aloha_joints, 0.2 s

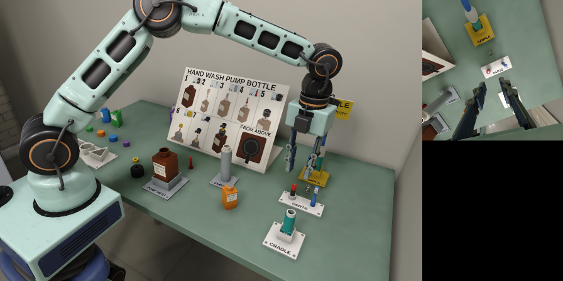R joints 30 42 -32 75 22 70 -55, 412 -444 134, 0 0 -100, -15 -99 0, 37. Torso joints 386. Base. Camera -203 -555 563, 73 46 -51, 54 -84 0
[0.526, 0.736, -0.561, 1.303, 0.392, 1.215, -0.954, 0.27, 0.386, 0.000, 0.000, 0.000]

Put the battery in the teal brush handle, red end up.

[0.532, 0.764, -0.521, 1.278, 0.379, 1.199, -1.048, 0.27, 0.386, 0.000, 0.000, 0.000]
